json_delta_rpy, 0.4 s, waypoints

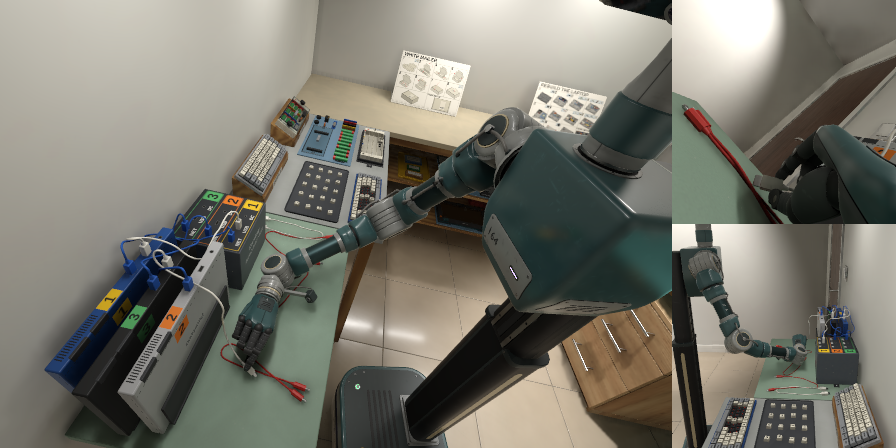R 504 47 30, 30 75 -58, -6 62 78, 2, tips 15 35 125, 16 59 126, 6 44 69, -10 40 61, -21 39 55. Base. Camera 440 328 716, -14 -72 -68, -99 4 16

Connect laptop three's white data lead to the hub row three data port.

{"arm": {"position": {"x": 2.7, "y": -87.7, "z": 119.7}, "rotation": {"roll": -11.1, "pitch": -7.6, "yaw": -8.3}, "grip": 0.00, "thumb": {"thumb_x": 2.7, "thumb_y": 20.1, "thumb_z": -7.0}, "index": {"index_x": 3.1, "index_y": -20.9, "index_z": -8.1}, "middle": {"middle_x": 0.0, "middle_y": 1.1, "middle_z": -5.9}, "ring": {"ring_x": 0.0, "ring_y": 1.0, "ring_z": -3.9}, "little": {"little_x": -0.7, "little_y": 2.0, "little_z": -3.7}}, "base": {"forward": 0.0, "left": -0.1, "turn_left": 0.0}}
